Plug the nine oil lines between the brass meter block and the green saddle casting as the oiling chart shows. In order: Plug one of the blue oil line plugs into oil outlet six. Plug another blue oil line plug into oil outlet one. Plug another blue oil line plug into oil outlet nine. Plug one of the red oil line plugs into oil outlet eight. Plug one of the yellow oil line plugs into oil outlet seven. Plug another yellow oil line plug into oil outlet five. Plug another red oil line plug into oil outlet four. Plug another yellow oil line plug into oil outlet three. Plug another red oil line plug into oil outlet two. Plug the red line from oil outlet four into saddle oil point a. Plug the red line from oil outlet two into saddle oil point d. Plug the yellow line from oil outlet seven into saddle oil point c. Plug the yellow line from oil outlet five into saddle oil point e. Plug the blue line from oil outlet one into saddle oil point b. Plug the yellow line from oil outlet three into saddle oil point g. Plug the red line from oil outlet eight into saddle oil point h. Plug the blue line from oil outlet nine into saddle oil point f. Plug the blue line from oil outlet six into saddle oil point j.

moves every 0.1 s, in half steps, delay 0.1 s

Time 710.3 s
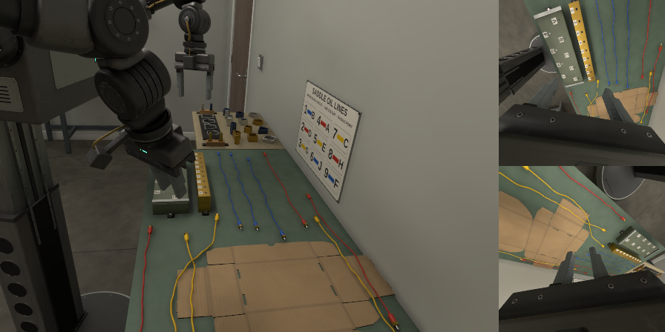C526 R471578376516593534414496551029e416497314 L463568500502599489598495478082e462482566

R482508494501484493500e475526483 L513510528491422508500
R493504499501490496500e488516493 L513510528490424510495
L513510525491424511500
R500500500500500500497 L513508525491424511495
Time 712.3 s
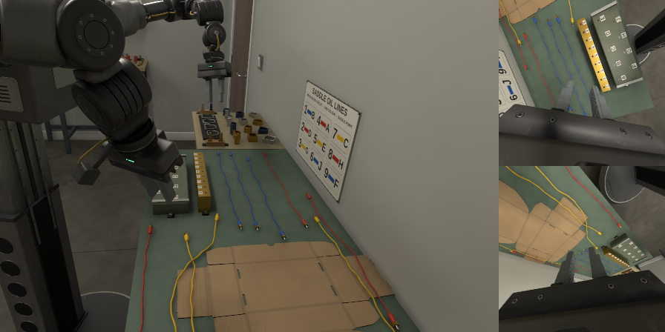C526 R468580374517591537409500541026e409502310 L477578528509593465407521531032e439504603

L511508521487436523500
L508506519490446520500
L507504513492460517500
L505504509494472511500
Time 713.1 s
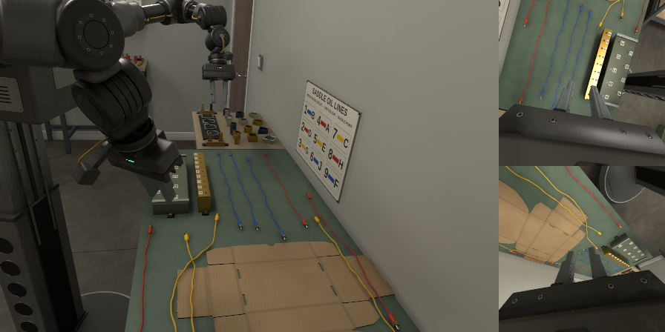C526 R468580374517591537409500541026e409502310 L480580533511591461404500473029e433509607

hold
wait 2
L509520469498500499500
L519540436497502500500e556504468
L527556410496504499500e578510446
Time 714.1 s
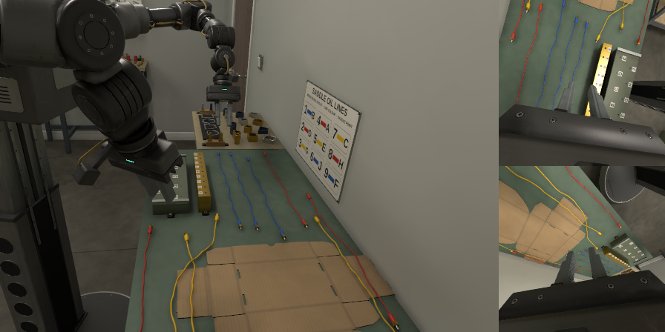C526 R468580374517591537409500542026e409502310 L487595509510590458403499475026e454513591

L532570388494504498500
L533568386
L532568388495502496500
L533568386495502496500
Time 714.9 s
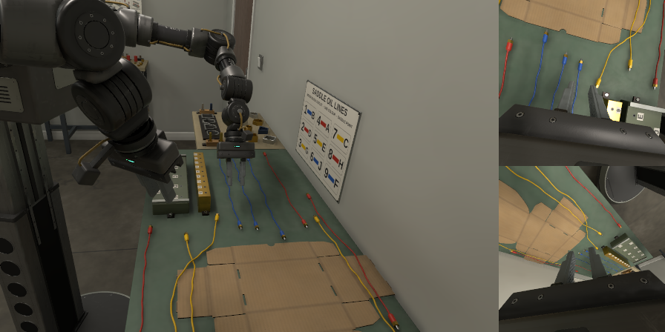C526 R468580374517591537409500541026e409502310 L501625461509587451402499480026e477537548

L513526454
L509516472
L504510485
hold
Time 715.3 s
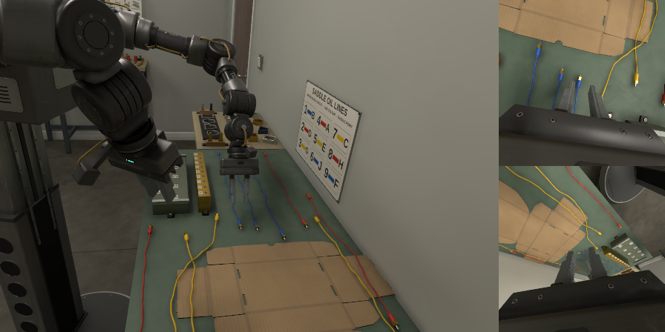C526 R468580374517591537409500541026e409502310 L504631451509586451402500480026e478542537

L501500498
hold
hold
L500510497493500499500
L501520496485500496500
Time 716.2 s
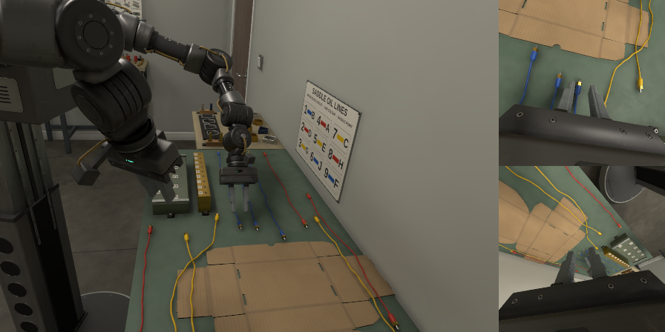C526 R468580374517591537409500541026e409502310 L505638449512578438402500480026e474552541

L498534496485500496500e483536505
L498522499
L500512500
hold
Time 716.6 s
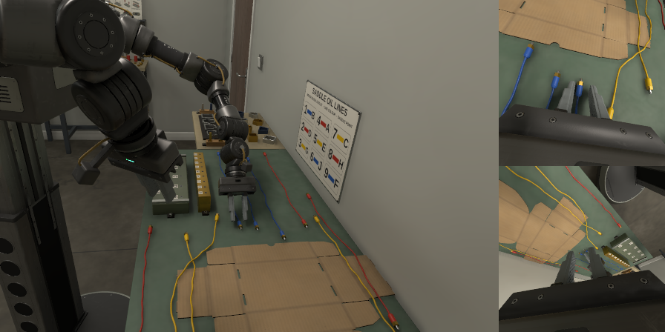C526 R468580374517591537409500541026e409502310 L505645448514570430402500480026e471560543

hold
hold
L500502500
L500504500
L498506499
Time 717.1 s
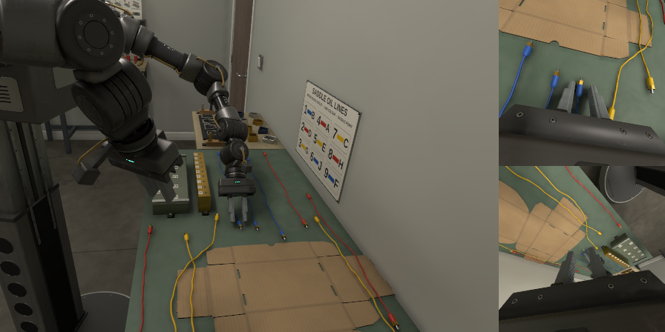C526 R468580374517591537409500541026e409502310 L505646448514570430402500480026e470561543

L500506500
L500506500
L500506500
L500506500
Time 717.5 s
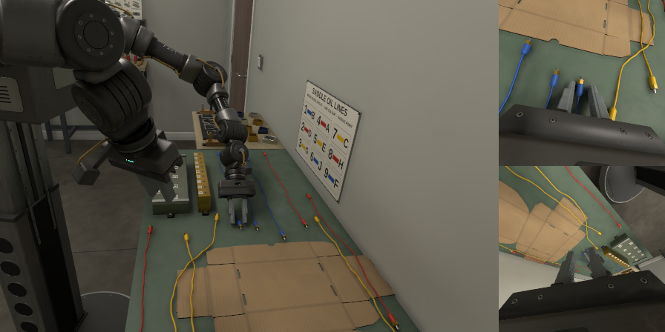C526 R468580374517591537409500541026e409502310 L505647448514570430402500480026e470562542

L500500500
hold
hold
hold
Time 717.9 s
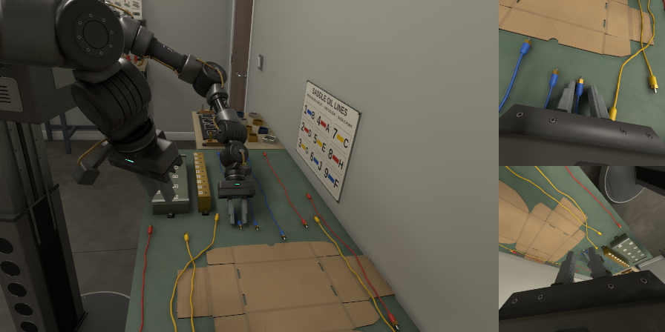C526 R468580374517591537409500541026e409502310 L504647448514570430402500480027e470562542

hold
hold
L504500501
L507500501502498501474
L507500501
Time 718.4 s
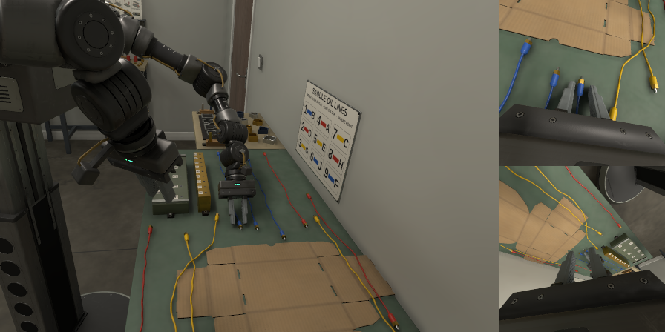C526 R468580374517591537409500541026e409502310 L505647448514570430402500480026e470562542

hold
hold
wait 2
L500464500
L498430503501506496500
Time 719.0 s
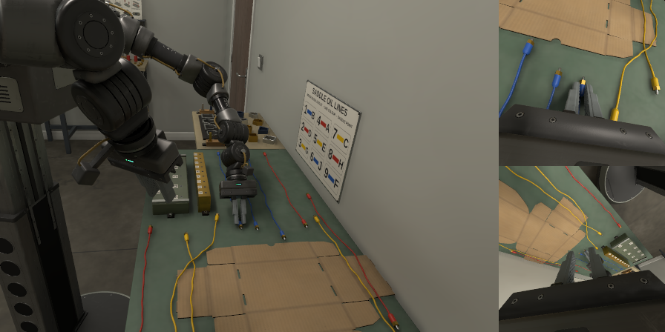C526 R468580374517591537409500541026e409502310 L506647448514571431402500480011e470562541

L490420520503524480500
L480430538507542462500
L476452547509554453500e508438545
L473470550510558452500
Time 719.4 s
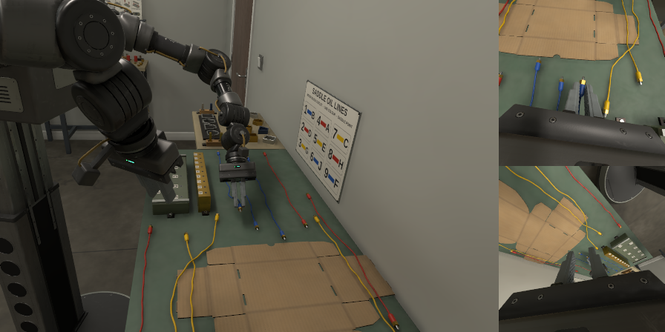C526 R468580374517591537409500541026e409502310 L504632452514571431401515496011e473550550

L475478551508558451500
L473480550507558449500
L473482550507558449500
L473482550507558449500
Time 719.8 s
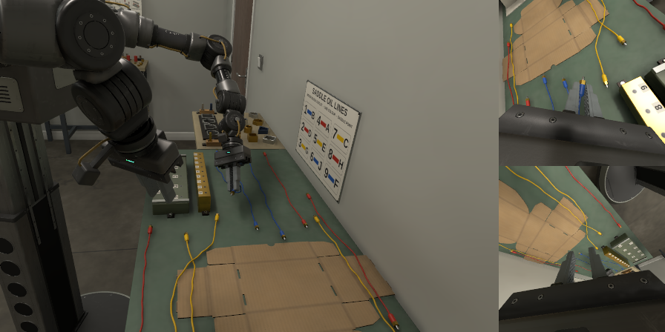C526 R468580374517591537409500541026e409502310 L498627463510571430422549538011e472540560

L475482551507558449500e485476542
L476480550505558451500e476484553
L473480550505558451500e474486553
L473480550504558450500e476480547
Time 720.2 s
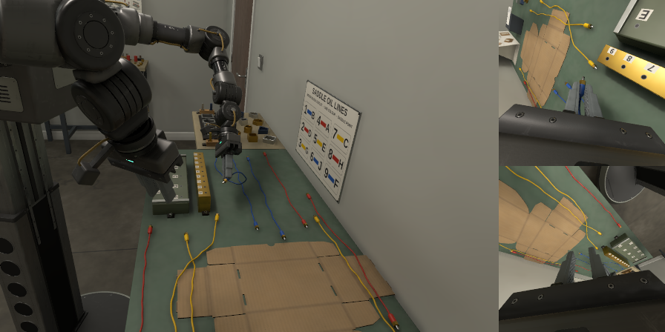C526 R468580374517591537409500541026e409502310 L492622475507571430469568566011e469535570

L475480549502558448500e472484549
L473482550502560448500e470484548
L475482551504558450500e466486550
L475482551502558448500e467486545
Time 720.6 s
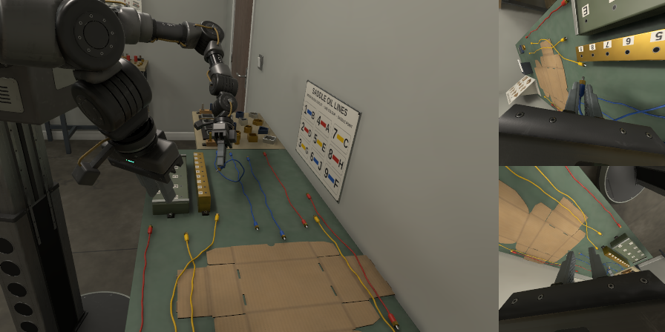C526 R468580374517591537409500541026e409502310 L486618486504571429527567569011e462531581

L473482550501560450500e468482541
L473480550499560449500e460492545
L473480550499560449500
L473482550499558449500
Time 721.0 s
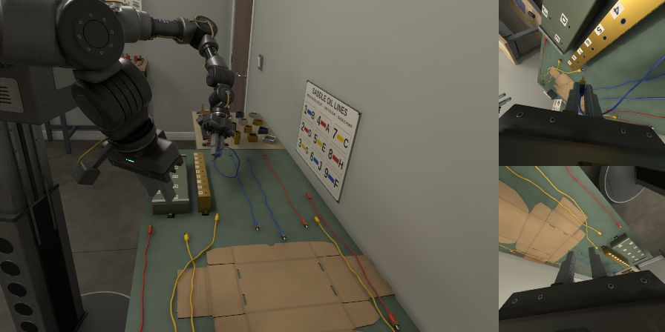C526 R468579374517591537409500541026e409502310 L481614497500571429576545546011e454528591

L475484549497558449500e459496539
L475490544497556452500
L479514524498542463500
L483538502500526477500
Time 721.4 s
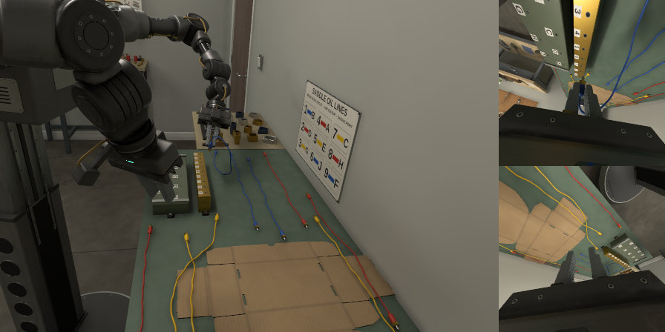C526 R468580374517591537409500541026e409503310 L475611508497571429599511506011e445526599

L490542490500512490500
L497528490
L498516493
L498508496
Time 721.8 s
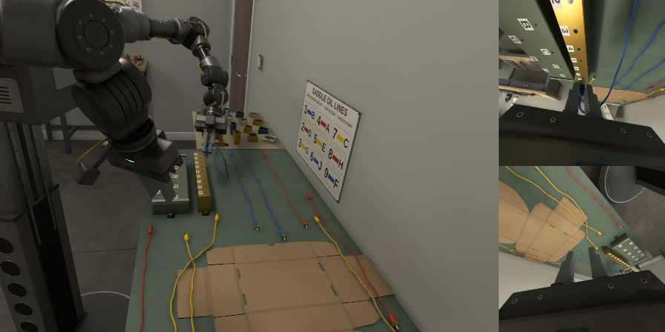C526 R468580374517591537409500541026e409503310 L473618507495571430600500494011e447530598

hold
hold
hold
L500500500
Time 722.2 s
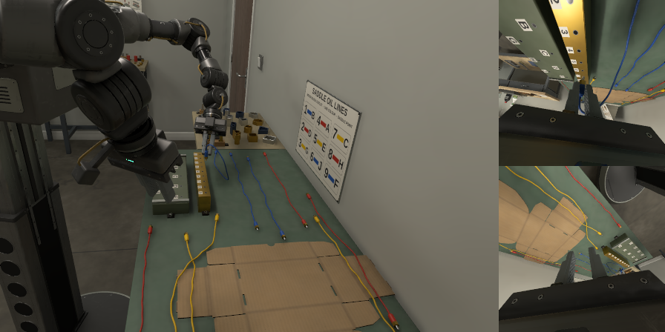C526 R468580374517591537409500541026e409503310 L473619506495571430600500494011e447531597

L500500497
L498502483
L496504463
L497512449
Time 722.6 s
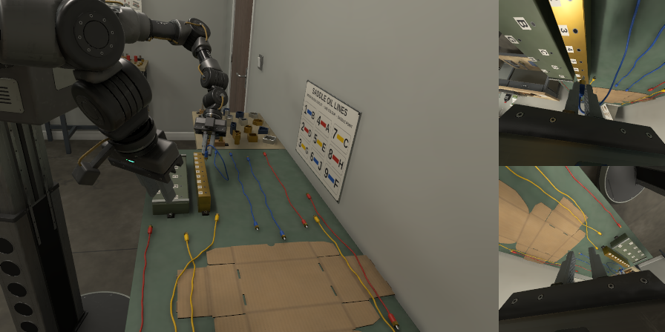C526 R468580374517591537409500541026e409503310 L472619505495571430600501494011e448531597

L496520446
L497528465
L498534486
L500526500498500499500
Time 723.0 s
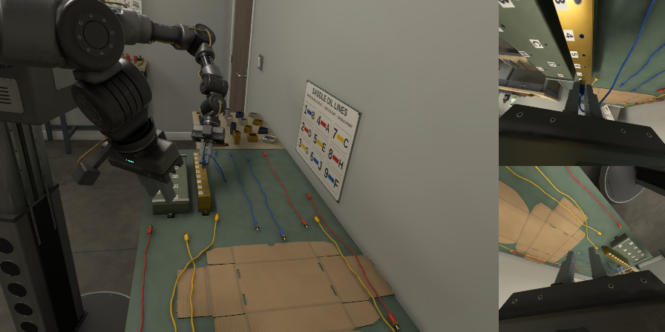C526 R468580374517591537409500541026e409503310 L472624495495571430600501494011e454536590

L499516502
L499512502
L500510500
L500508500
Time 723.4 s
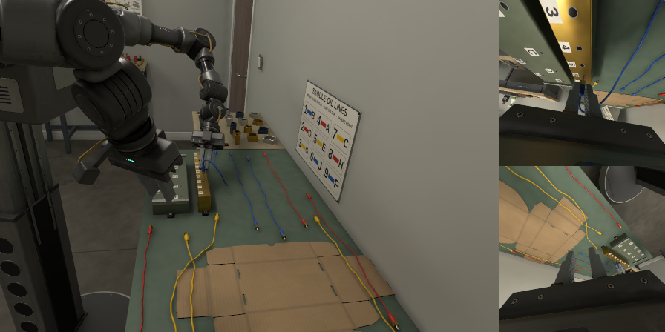C526 R468579375517591537409500541026e409503310 L472628495496570429600500494011e454539589

L500506500
hold
L500504500
hold
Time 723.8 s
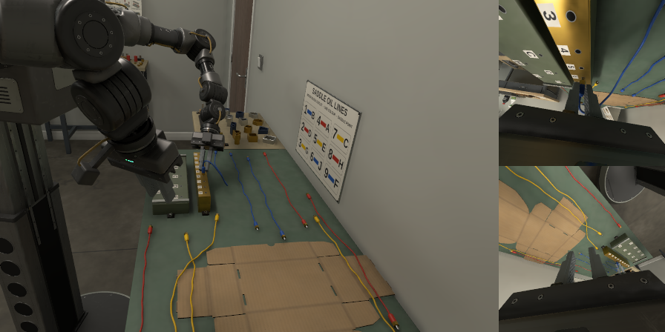C526 R468580374517591537409500541026e409503310 L472629495496570429600500494011e454540589

hold
L500506500
L500510500
L500514500
L500516500
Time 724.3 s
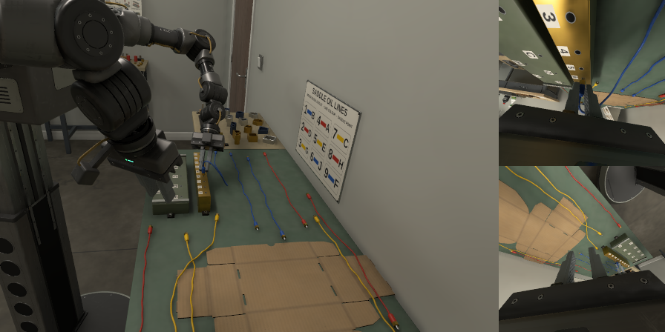C526 R468580374517591537409500541026e409503310 L472629495496570429600500494011e454540589

L500518500
L500522500
L500520500
L500520500
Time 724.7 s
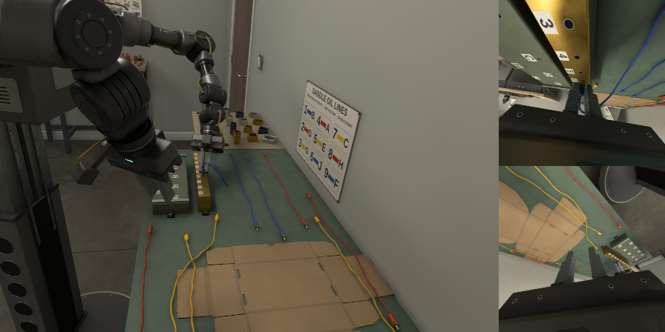C526 R467580374517591537409500541026e409503310 L472631495496570428600500494011e454541589

L500524500
L503502500500500500500
L502502501504500501500
hold
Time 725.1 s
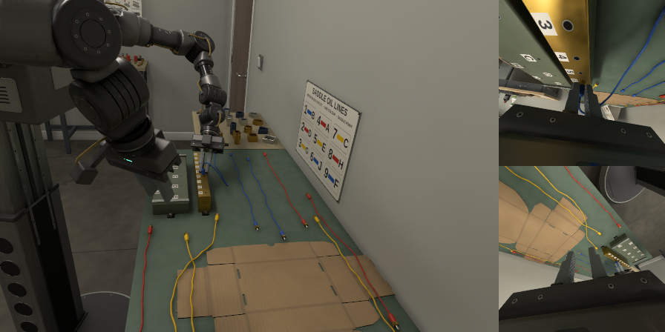C526 R467580374517591537409500541026e409503310 L472631495496569427600500494011e454542589

hold
hold
hold
L500500500503500500500
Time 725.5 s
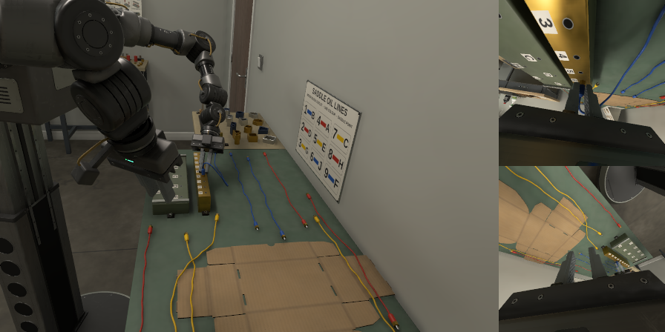C526 R468579374517591537409500541026e409503310 L472631495495570429600500493011e454542588

hold
hold
hold
L500500500500500500510
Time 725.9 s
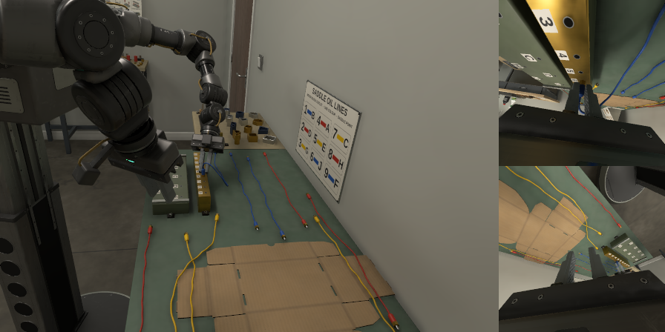C526 R468580374517591537409500541026e409503310 L472631495495570429600500493011e454541588

L500500500500500500508
hold
hold
L499494504
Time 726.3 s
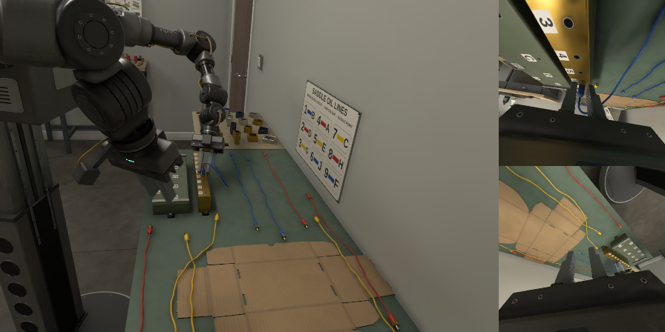C526 R468580374517591537409500541026e409503310 L472631495495570429600500493019e454541588

L501468521
L504440537500498503508
L507416526503488510500
L512410504504476521500
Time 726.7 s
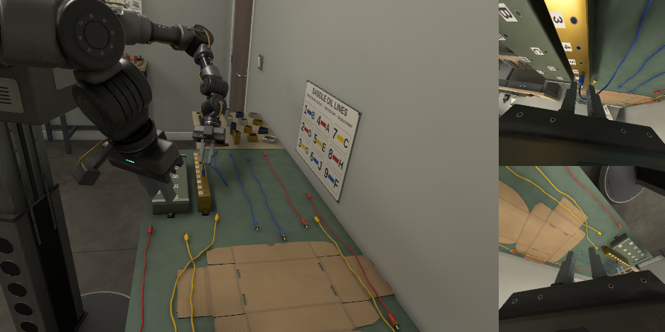C526 R468580374517591537409500541026e409503310 L472622500496571429600502496022e451536593

L521444483507462536500e515462491
L530486468509448547500
L535510462508442552500
L534512463508440552500
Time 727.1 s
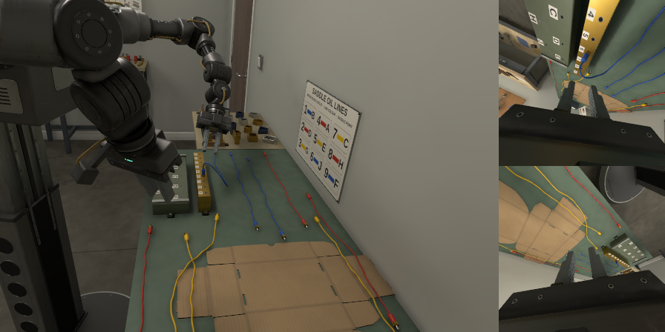C526 R468580374517591537409500541026e409503310 L477612495497573432592529528027e453529592

L533512465509438550500
L530512465507438549500
L530512465507436549500
L531512463506436548500
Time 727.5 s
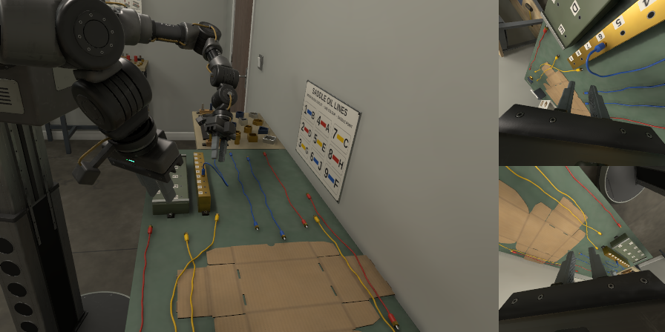C526 R468579375517591537409500541026e409503310 L485615488499576436553555565027e460532584

L532514462507436546500e529512454
L532514462507436546500e527512453
L531512463505434545500e522512459
L532512466504434544500e522518456
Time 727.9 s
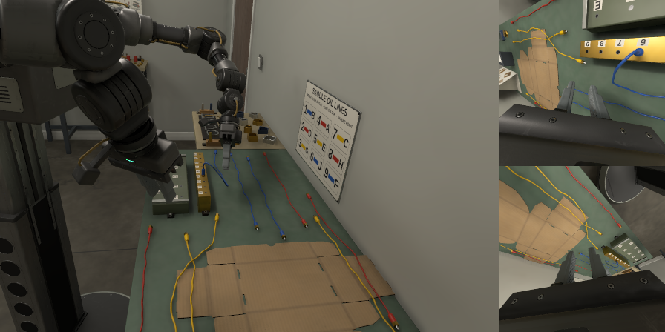C526 R468580374517591537409500541026e409502310 L492618479502580440495560580027e466535574

L531512463504432544500e520520455
L530512465502434542500e519520454
L532512466502434542500
L533512465504432541500
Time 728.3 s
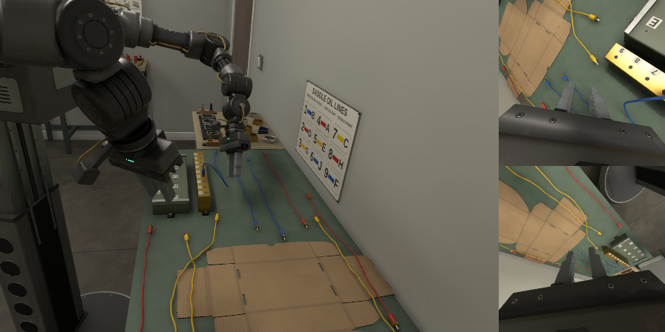C526 R468579374517591537409500541026e409502310 L499621472504582443439547564027e470540564

L533512465502430540500
L531512463500430538500
L533512465500432538500
L531514463500432538500
